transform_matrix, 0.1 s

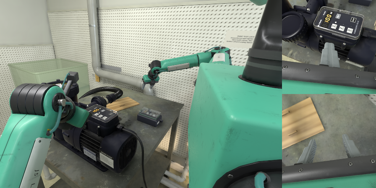R 424 -684 171, 34 -40 -85, -75 -66 1, 60. L 494 -53 260, 15 -73 -67, -97 0 -22, 0. Base. Camera 198 288 534, 25 -89 -39, -96 -29 5
right matrix: 0.561 -0.754 0.341 0.424 -0.639 -0.656 -0.402 -0.684 0.527 0.007 -0.850 0.171; gripper: 0.060
left matrix: -0.164 -0.975 0.151 0.494 -0.688 0.003 -0.726 -0.053 0.707 -0.223 -0.671 0.260; gripper: 0.000
base: 0.000 0.000 0.000

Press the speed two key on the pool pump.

right matrix: 0.562 -0.755 0.339 0.424 -0.639 -0.656 -0.402 -0.685 0.526 0.009 -0.851 0.171
left matrix: -0.195 -0.970 0.146 0.486 -0.738 0.047 -0.673 -0.064 0.646 -0.239 -0.725 0.262; gripper: 0.001
